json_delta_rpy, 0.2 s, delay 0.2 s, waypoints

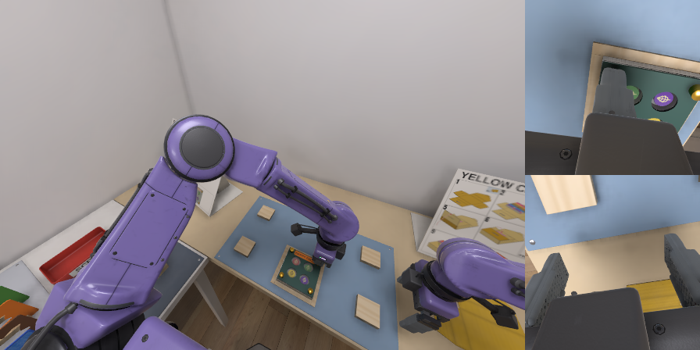R 384 -248 73, 1 0 -100, 100 -9 1, 94. L 421 -35 42, 1 0 -100, -100 9 -1, 0. Base. Camera 125 34 591, 71 29 -64, 38 -92 0

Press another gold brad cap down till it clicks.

{"right": {"position": {"x": 2.5, "y": -0.7, "z": -1.0}, "rotation": {"roll": -0.2, "pitch": 0.2, "yaw": 0.1}}, "left": {"position": {"x": -1.1, "y": 0.5, "z": 2.0}, "rotation": {"roll": 0.4, "pitch": 0.7, "yaw": 0.2}}, "base": {"forward": -0.1, "left": 0.0, "turn_left": -0.1}}
